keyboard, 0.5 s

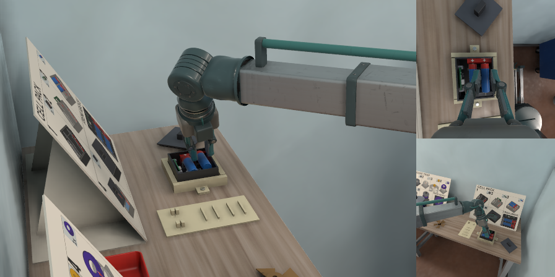R -38 608 1218, 2 88 48, 95 -16 26, 21. Camera 662, -2 43 90, 100 4 0

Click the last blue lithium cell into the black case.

> d1 r6 w1 k1 j5
